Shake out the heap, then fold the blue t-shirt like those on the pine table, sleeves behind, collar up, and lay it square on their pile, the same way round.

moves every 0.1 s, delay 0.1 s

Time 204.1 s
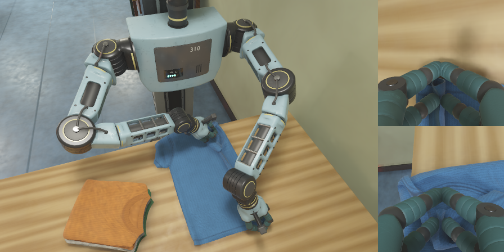C554 R522680375557575532529517406000t519496631i519505633m481507632r481492633e422619331 L556683287544586475411537473000t519504631i519495633m481491629r481507628e565607365

R500500501t500481500i500520499m500519499r500482498 L499499501t500517501i500482500m500484503r500517503
Rt500484501m500521500r500480500 Lm500484503r500517504
Rm500511500r500490500 Lm500492501r500508501
Rm500503500r500497500 Li500496500
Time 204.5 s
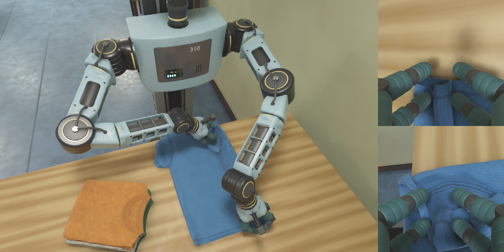C554 R522680375557575532529517406027t519478631i519521631m481522631r481477630e422619331 L556683287544586475411537472024t519521631i519481631m481479631r481521631e564607365

Lt500501500
R500498501t500499500i500501500 L500498501t500502500i500498500
R497494500499500501500 L500493501499500502500
R495489499498499502500i500501500 L499488501499500503500i500498500m500499500r500501500
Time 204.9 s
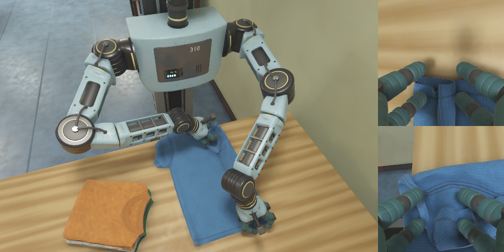C554 R522680375557576532529517406034t519475631i519525631m481526631r481474630e422619331 L556682287544586474411537472030t519523631i519477631m481476631r481523631e564607365

R494486498498499503500m500501500 L498484501499500505500
R494485498498499503500t500499500i500501500r500499500 L498483501499500505500t500501500i500498500m500498500r500502500
R494485498497500503500 L498484500498500505500m500499500
R493485498497500503500t500499500i500501500m500501500 L498484500498500505500t500502500m500498500r500502500
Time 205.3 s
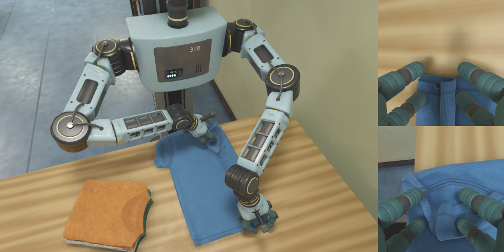C554 R520675374555578530529516406036t519474631i519526631m481526631r481474630e421615330 L555678287540588473410532472033t519525631i519475631m481475631r481525631e567604366

R493484498497499503500i500501500 L498484500498500505500i500499500m500499500
R493484496497499504500t500499500i500502500m500501500r500499500 L500483502498500506500i500498500m500498500
R494483492495499506500 L503481504498500507500t500501500m500499500r500501500
R493483487493499507500t500499500m500501500 L506478507497500509500t500501500m500498500r500502500
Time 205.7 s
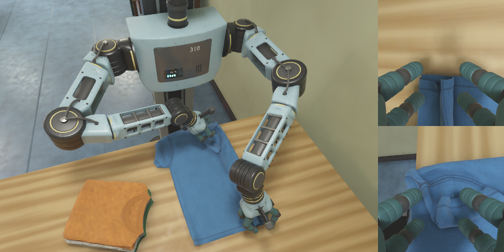C554 R517670373552581528529514405038t519473631i519527631m481527631r481473630e420611330 L554672287534590471408526471036t519526631i519474631m481474631r481526631e571601367

R493483485492499509500m500501500 L508477509497500510500m500499500
R493483483491499509500t500499500i500501500m500501500r500499500 L509475510497500511500t500502500i500499500m500498500r500502500
R493482483491499509500m500501500 L510475510497500510500m500499500
R493482483491499509500t500498500i500501500m500502500r500498500 L509475509497500511500i500498500m500498500
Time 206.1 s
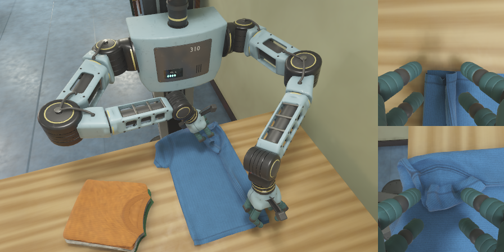C554 R515665367543588520529508405040t519472631i519528631m481528631r481473630e420604329 L557665289523592468405514471039t519528631i519473631m481472631r481528631e580597371

R493482483491499509500 L509476509497500511500r500501500
R493484485492500508500m500501500e505479501 L509478508498500510500
R496489490494500505500 L506485506
R498495496497500503500 L502492503499500503500
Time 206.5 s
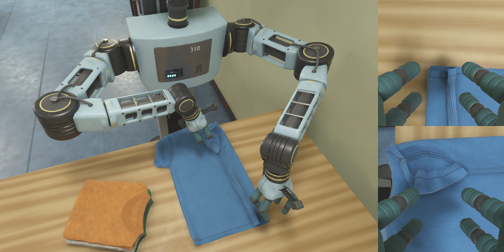C554 R512659361534593512530501404042t519471631i519528631m481529631r481471630e422597329 L560657292512593465404501471041t519528631i519471631m481471631r481529631e589594377

R499499499
hold
hold
hold
hold
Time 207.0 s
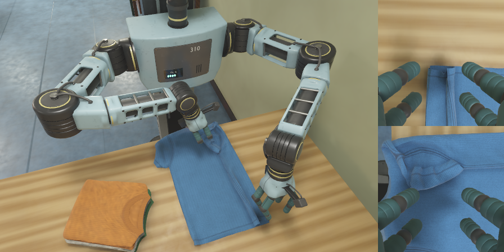C554 R512658360533594510530500405042t519471631i519528631m481529631r481471630e423595329 L560656292511593464404500470041t519528631i519471631m481471631r481529631e590594379

hold
hold
L499500501
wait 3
R506504505500500498500t500501500i500498500m500498500r500501500 L498505500
R514508509501500496500t500505499i500492499m500492499r500507499 L497510499
R523513513502500494500t500503500i500495500m500495500r500504500 L495516498
R528516515502500493500t500510498i500486496m500485496r500514497 L495520497
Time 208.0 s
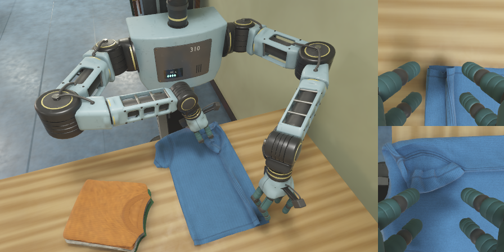C554 R514659361534593510530500405039t519472631i519527631m481527631r481472630e424596329 L559657292511593464404500470041t519528631i519471631m481471631r481529631e590594378

R531519517502500492500t500501500i500497500m500497500r500502500 L494522496
R533520519502500492500t500507499i500489498m500489498r500510498 L493523495
R533520519503500492500t500499501i500502501m500502501r500499501 L492523495
R532518518503500492500t500498502i500504502m500503502r500496502 L493523496
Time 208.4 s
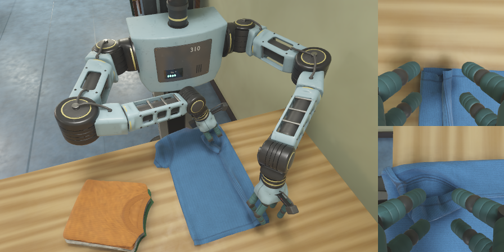C554 R524666366541590513530500405024t519478630i519518629m481518629r481480629e433601328 L557665290511593464404500470041t519528631i519471631m481471631r481529631e587598376

R528517516502500492500t500499501m500506502r500496502 L494520497
R523515514501500493500 L495518498
R515515510t500501500 L496516498
R506516505i500501500 L497517499
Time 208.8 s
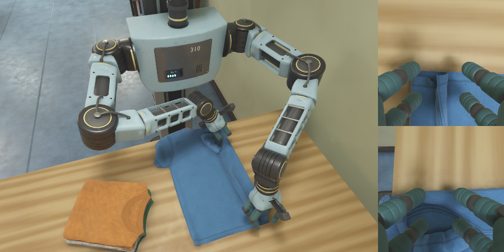C554 R534672372549586515530500405027t519478631i519521631m481521631r481478631e442608328 L556672289511593464404500470041t519528631i519471631m481471631r481529631e585602374

R501519502e503509501 L498519499
R498521500 L499521499e493508496
R498521500 L499521500
R497518500 L498518500
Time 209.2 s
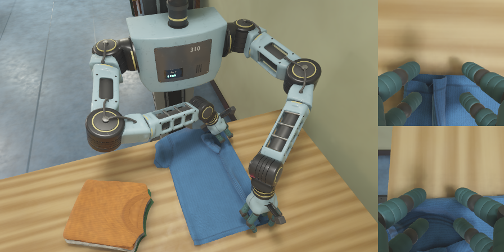C554 R536677373550585516530500405028t519478631i519522631m481522631r481478631e444611329 L555678288511593464404500470041t519528631i519471631m481471631r481529631e583605373

R494512500501500500500 L497511500
R490506499 L495506499
R486502497501500501500 L492501499
R483500495501500502500 L490500498
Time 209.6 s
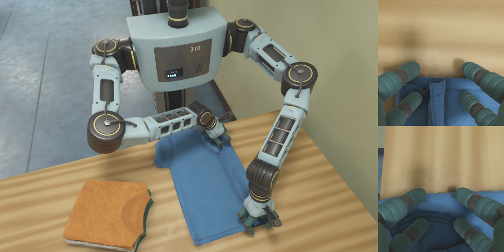C554 R535683372550585516530501405028t519478631i519522631m481522631r481478631e443614329 L554684287511593464404500470041t519528631i519471631m481471631r481529631e581607372

R480500494 L489499498499500499500
R478499494501500502500 L488499498
R476500494502500502500 L487499498
R476500494502500503500 L487499498499500500500
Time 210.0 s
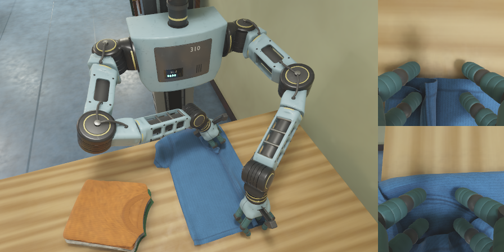C554 R528683370549586517530502405028t519478631i519522631m481522631r481478631e437613328 L551684286511592464404500470041t519528631i519471631m481471631r481529631e579607370

R476500494 L487499497
R476500494501500503500 L487499497499500500500
R476500494501500503500 L487499497499500500500
R477500494502500503500 L487499498
